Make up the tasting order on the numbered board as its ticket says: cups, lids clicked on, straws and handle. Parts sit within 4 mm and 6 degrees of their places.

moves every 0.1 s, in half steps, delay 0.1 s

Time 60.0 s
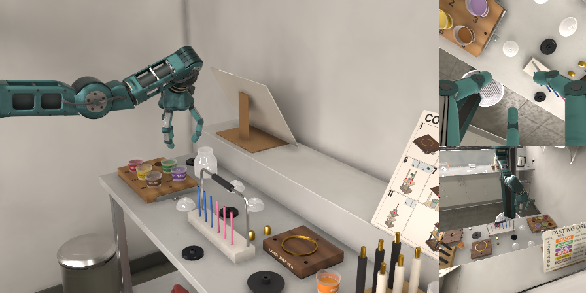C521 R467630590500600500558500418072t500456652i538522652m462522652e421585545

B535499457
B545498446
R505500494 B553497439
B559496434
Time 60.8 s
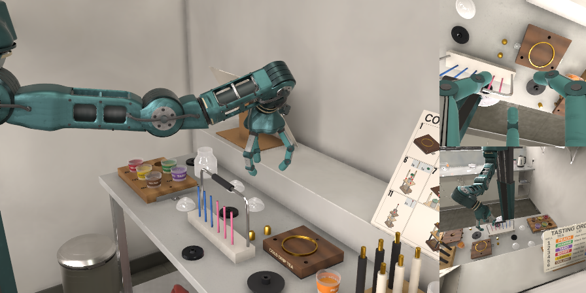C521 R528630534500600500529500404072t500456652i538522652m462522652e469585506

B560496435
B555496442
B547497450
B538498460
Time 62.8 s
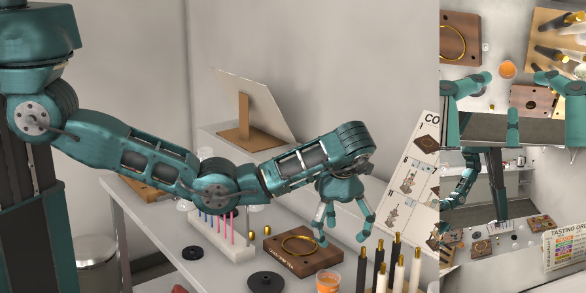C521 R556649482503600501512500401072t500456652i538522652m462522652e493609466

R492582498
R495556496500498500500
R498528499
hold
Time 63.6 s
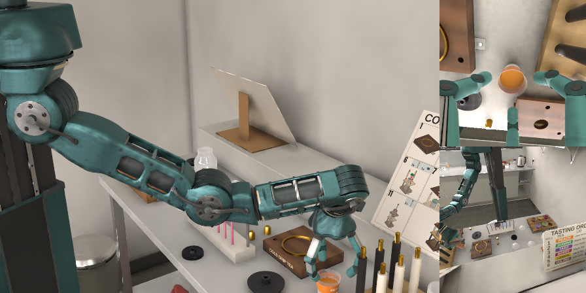C521 R554668483500600500514500401072t500456652i538522652m462522652e490615466

R499534502
R502528501
R500516500
hold
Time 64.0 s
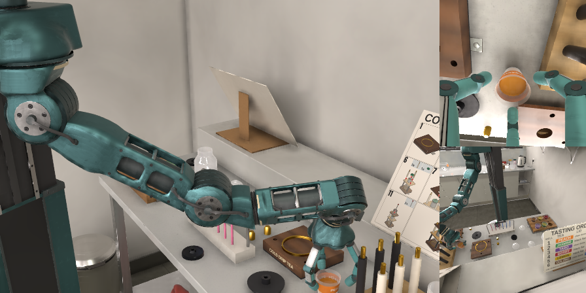C521 R554675483500600500514500401072t500456652i538522652m462522652e490615466

hold
hold
R500500500t500505500i496497500m505497500
Rt500511500i491495500m509495500
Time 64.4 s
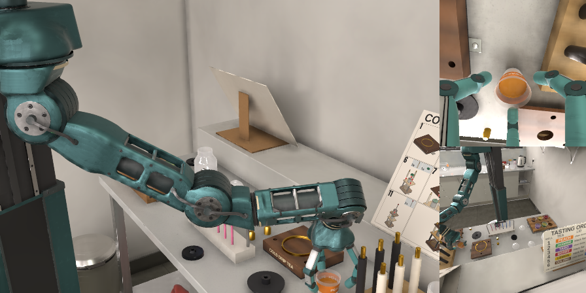C521 R553675483500600500514500401072t500456652i538522652m462522652e490615466

Rt500511500i490494500m510494500
Rt500511500i490494500m510494500
Rt500502499i496498499m504498499
Rt500505499i493496498m507496498
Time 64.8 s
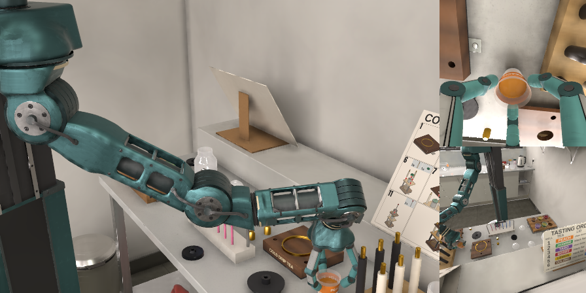C521 R554675483500600500514500401050t500467652i528516652m471517652e490615466

Rt500508497i490494496m511494496
hold
R500488500500502500500
R499468502500504500500
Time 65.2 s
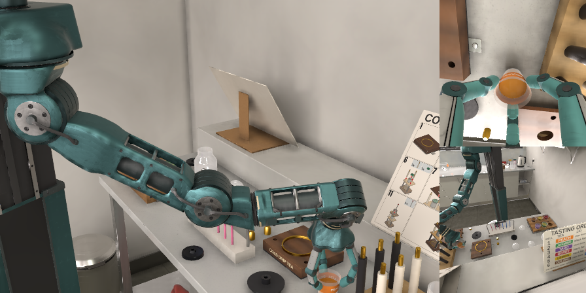C521 R554675483500600500514500401046t500469652i527515652m473516652e490615466

R499440506500512500500
R498412510500522500500
R498394514500532500500
R496386518499542502500
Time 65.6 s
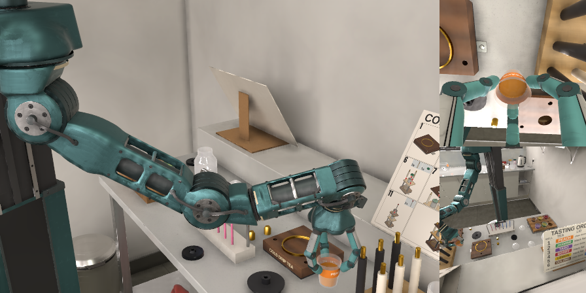C521 R554666484500600500507500400046t500469652i527515652m473516652e489617467

R497382521499550502500
R498382519500552500500
R496386518500550500500
R496394518500544500500
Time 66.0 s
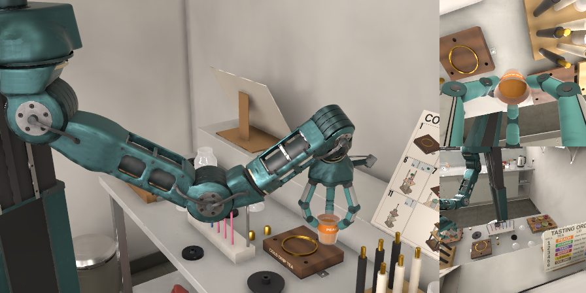C521 R553637488501600500470500405046t500469652i527515652m473516652e491614470

R498412514500534500500
R498436510501522503500
R499464506501510503500
R499486502500504500500
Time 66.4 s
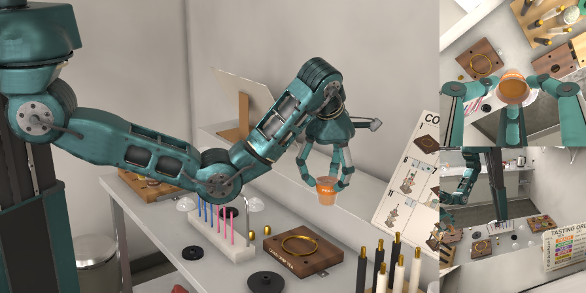C521 R552618491500600500446500416046t500469652i527515652m473516652e495606473

R500498500
hold
hold
B498500497
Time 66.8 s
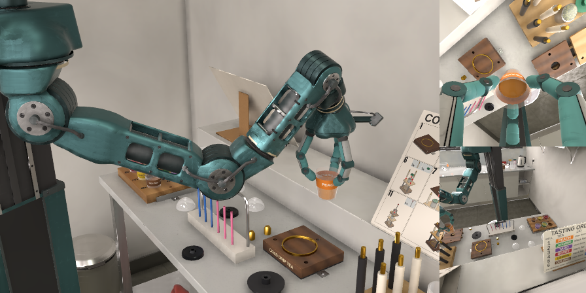C521 R552616492500600500444500417046t500469652i527515652m473516652e495605473

B493500488
B486500474
R496496498 B478501460
B472501448
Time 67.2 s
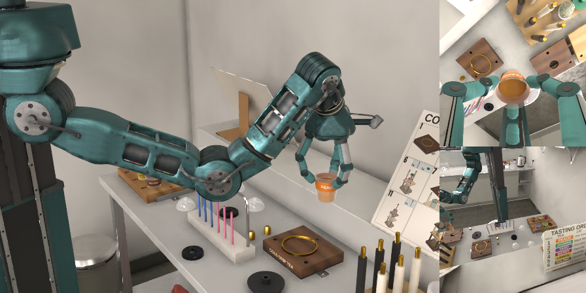C521 R551617488500600500442500419046t500469652i527515652m473516652e493605472

B467502439
R497500501 B462502431
B459503427
R499500502 B458503424
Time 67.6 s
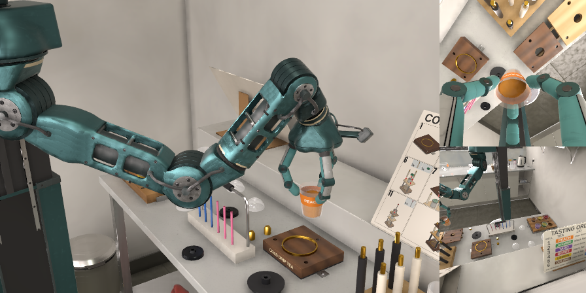C521 R541616473500600500430500429046t500469652i527515652m473516652e480605465

R498498499 B459503426
B460503429
B463503434
R502500501 B467502442
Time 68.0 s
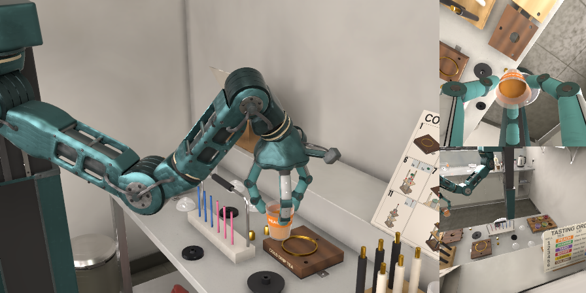C521 R520616453500600500414500448046t500469652i527515652m473516652e461605460

B473502454
R504502502 B480501465
B487501478
R503502499 B494501491
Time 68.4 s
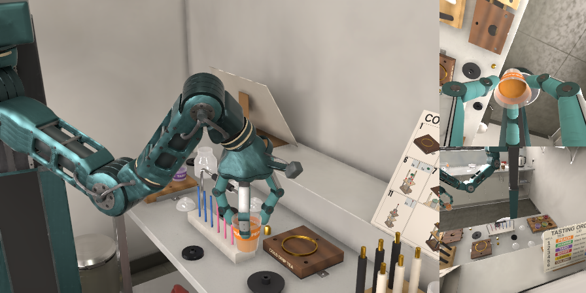C521 R507616444500600500408500461046t500469652i527515652m473516652e449605460

R503500499 B495501504
B489501518
B479500533
R499496511 B471499548
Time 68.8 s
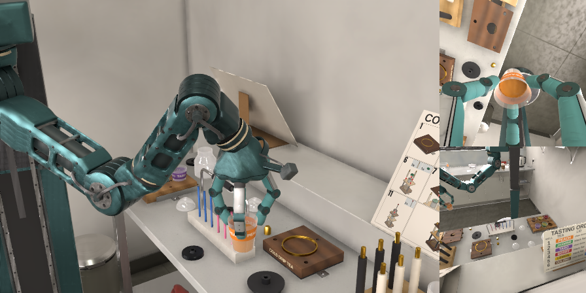C521 R506617446500600501408500462046t500469652i527515652m473516652e448605464

B464499559
B458498566
R499500502 B453497573
B451497577
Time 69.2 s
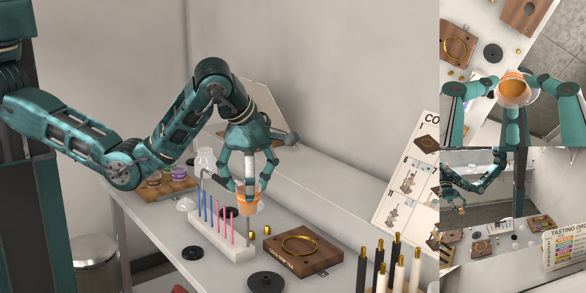C521 R510616484500600500415500448046t500469652i527515652m473516652e450605490

R497498503 B451497577
B453497575
B456497570
B461497562
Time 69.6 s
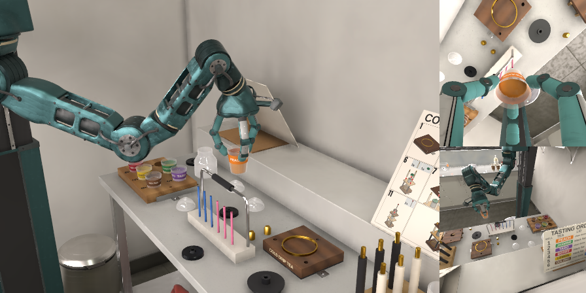C521 R506616535500600500429500430046t500469652i527515652m473516652e446605528

B468498551
R501500494 B475498538
Ri492494497m509494496 B484499524
B493499510
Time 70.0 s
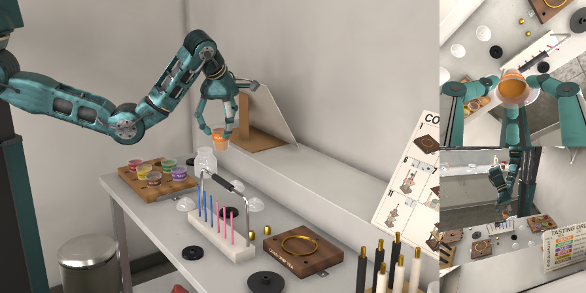C521 R497616567500600500440500420046t500469652i527515652m473516652e439605553

R504502491 B499499505
R504502491i492494497m509494497 B502499513
Ri492494497m509494497 B504499525
R499498506i492494497m509494497 B506499537
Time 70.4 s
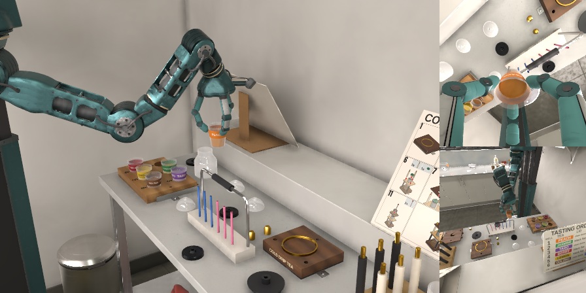C521 R495616574500600500444500417046t500469652i527515652m473516651e438605556

Ri492494497m509494497 B507499547
Ri492494497m509494497 B508499556
Ri492494497m509494497 B509500564
R500500500i492494497m509494497 B510500570
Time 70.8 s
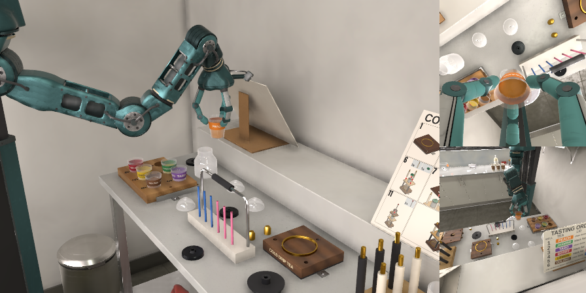C521 R494616593500600500455500411046t500469652i527515652m473516652e440605568

Ri492494497m509494497 B510500575
Ri492494497m509494497 B511500578
Ri492494497m509493497 B512500580
Ri492494497m509493497 B512500581
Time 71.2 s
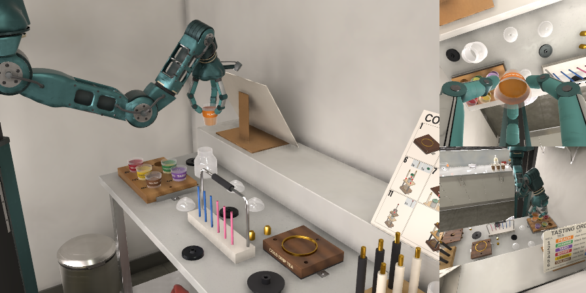C521 R488616623500600500476500403046t500469652i527515652m473516652e441605586

R500500500500498500500i492493497m509493497 B511500580
Ri492493497m508493497 B510500576
R498498499i492493497m508493497 B510500571
Ri492493497m509493497 B510500565
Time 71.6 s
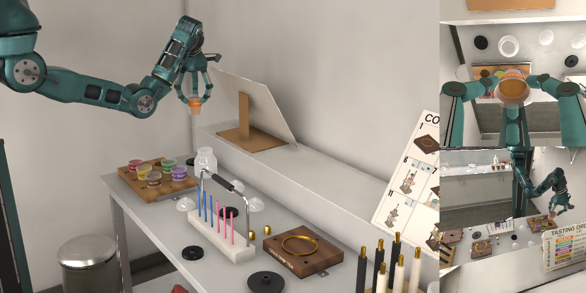C521 R475616652500600500500500400046t500469652i527515652m473516652e437605605

Ri492493497m509493497 B508500557
Ri492493497m508493497 B507500547
Ri492493497m508493497 B506500536
R501498498i492493497m509493497 B504499525
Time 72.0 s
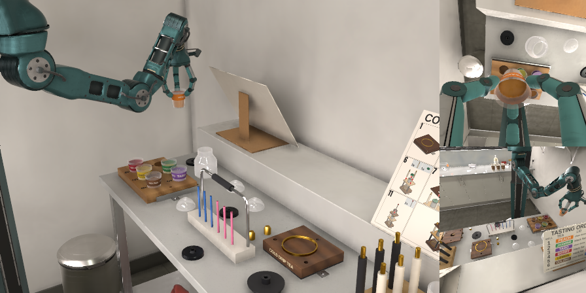C521 R461616671500600500517500401046t500469652i527515652m473516652e431605619

R502500496500502500500i492493497m509493497 B502499514
R502500496i492493497m508493497
Ri492493497m508493496
Ri492493497m508493496
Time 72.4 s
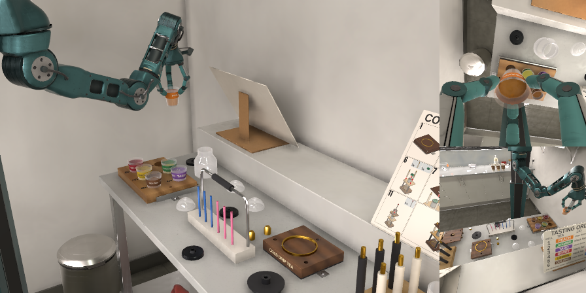C521 R456616676500600500521500402046t500469652i527515652m473516652e429605622

Ri492493497m508493497
Ri492493497m508493497
Ri492493497m508493497
Ri492493497m508493497
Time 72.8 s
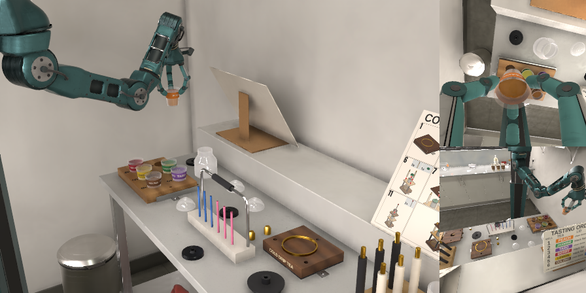C521 R456616676500600500521500402046t500469652i527515652m473516651e430605622

Ri492493497m508493497
Ri492493497m508493497
Ri492493497m508493497
Ri492493497m508493497 B500500500
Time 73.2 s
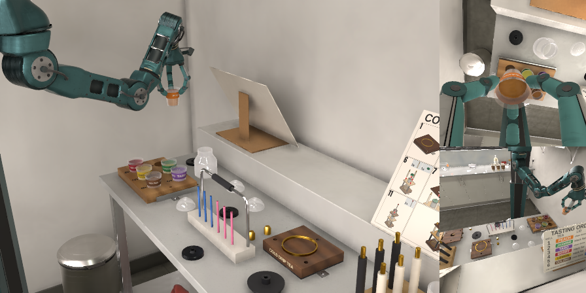C521 R456616675500600500521500402046t500469652i527515652m473516651e430605622

R496512498i492493497m508493497
R490532493i492493497m508493497
R482560487500498500500i492493497m508493497
R473588483500496500500i493493497m508493497
